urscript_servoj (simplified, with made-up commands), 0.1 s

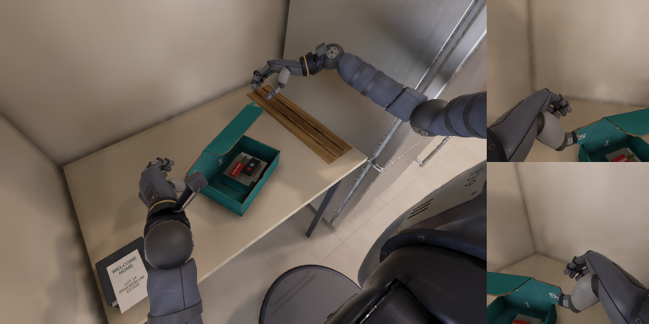R joints 33 30 -22 82 87 -52 -4, 628 -133 1024, -1 75 -66, 92 26 29, 38, tips 15 20 124, 21 73 126, 4 73 125, -13 74 122, -27 76 109. L joints -11 34 -2 130 22 -43 62, 498 219 1024, 48 -57 -66, -87 -39 -29, 38, tips 15 -21 124, 21 -73 125, 4 -73 126, -12 -74 122, -27 -76 109. Torso joints 788. Base. Camera 145 273 1474, 51 -34 -79, -58 -81 -2
right: servoj([0.5679, 0.5201, -0.3826, 1.4291, 1.5104, -0.8991, -0.0710])
right: rq_move(155)
right: set_thumb([0.015, 0.020, 0.124])
right: set_index([0.021, 0.073, 0.126])
right: set_middle([0.004, 0.073, 0.125])
right: set_ring([-0.013, 0.074, 0.122])
right: set_little([-0.027, 0.076, 0.109])
left: servoj([-0.1892, 0.6008, -0.0328, 2.2630, 0.3795, -0.7502, 1.0769])
left: rq_move(155)
left: set_thumb([0.015, -0.021, 0.124])
left: set_index([0.021, -0.073, 0.125])
left: set_middle([0.004, -0.073, 0.126])
left: set_ring([-0.012, -0.074, 0.122])
left: set_little([-0.027, -0.076, 0.109])
set_torso([0.788])
set_base([0.000, 0.000, 0.0000])

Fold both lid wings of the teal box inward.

right: servoj([0.5811, 0.5029, -0.3957, 1.4002, 1.5186, -0.9140, -0.1026])
right: rq_move(174)
right: set_thumb([0.015, 0.025, 0.124])
right: set_index([0.021, 0.067, 0.126])
right: set_middle([0.004, 0.068, 0.125])
right: set_ring([-0.013, 0.068, 0.122])
right: set_little([-0.027, 0.071, 0.109])
left: servoj([-0.1830, 0.5615, -0.0549, 2.2565, 0.3363, -0.7566, 1.0741])
left: rq_move(174)
left: set_thumb([0.015, -0.026, 0.124])
left: set_index([0.021, -0.068, 0.125])
left: set_middle([0.004, -0.067, 0.126])
left: set_ring([-0.012, -0.069, 0.122])
left: set_little([-0.027, -0.070, 0.109])
set_base([0.000, 0.000, 0.0005])
